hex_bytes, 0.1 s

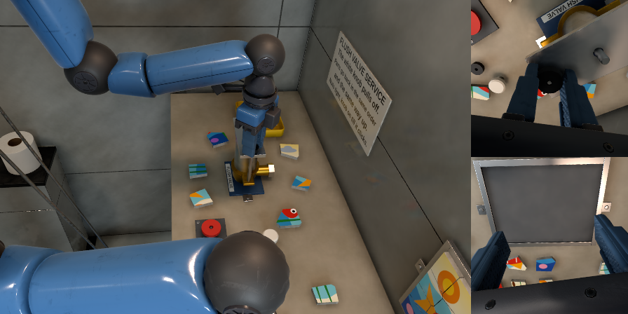R 29 524 164, 0 100 0, -29 0 96, 94. L 73 556 619, 0 100 0, 53 0 85, 27. Base. Camera 722, 4 69 72, 100 -6 0

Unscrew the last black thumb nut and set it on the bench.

800800800800800800000800800800801800581D6D800800800
